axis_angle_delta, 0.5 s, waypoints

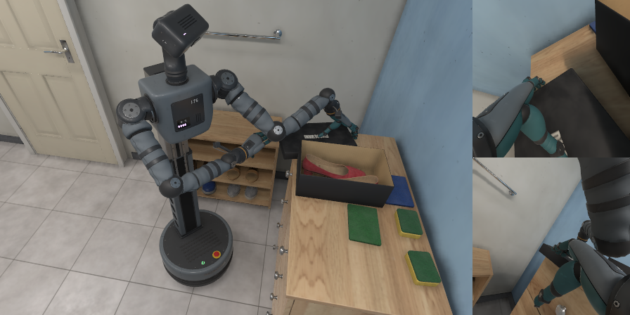R 185 289 8, -20 69 -69, -7 70 71, 96, tips 15 -12 123, 21 106 124, 4 106 125, -13 107 122, -28 104 102. L 357 585 24, 0 -14 -99, -48 -87 12, 96, tips 15 36 106, 21 -130 107, 4 -130 108, -13 -130 104, -31 -125 83. Camera 930 -360 855, -60 42 -69, 57 82 1

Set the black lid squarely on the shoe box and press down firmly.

right position: 0.4 1.4 -2.2; rotation: 0.57 -0.33 -0.75 1.1; thumb: 0.0 0.0 0.0
left position: 0.1 -0.4 -0.1; rotation: -0.12 0.10 -0.99 0.9; thumb: 0.0 0.0 0.0; index: 0.0 0.0 0.0; middle: 0.0 0.0 0.0; ring: 0.0 0.0 0.0; little: 0.0 0.0 0.0
